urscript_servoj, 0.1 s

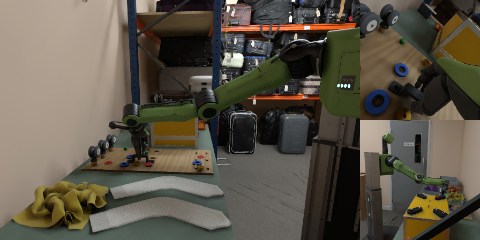R joints 38 48 37 -98 98, 373 -677 46, -5 5 -100, -74 -67 0, 27, tips 15 26 124, 24 68 125, 6 68 126, -10 40 67. Torso joints 712. Base. Camera 889 104 391, -68 -70 -20, -72 70 0
servoj([0.6713, 0.8439, 0.6478, -1.7122, 1.7090])
rq_move(182)
set_thumb([0.015, 0.026, 0.124])
set_index([0.024, 0.068, 0.125])
set_middle([0.006, 0.068, 0.126])
set_ring([-0.010, 0.040, 0.067])
set_torso([0.712])
set_base([0.000, 0.000, 0.0000])

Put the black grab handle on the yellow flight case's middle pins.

rq_move(205)
set_thumb([0.015, 0.030, 0.124])
set_index([0.024, 0.064, 0.125])
set_middle([0.006, 0.062, 0.126])
set_base([0.000, 0.000, 0.0001])
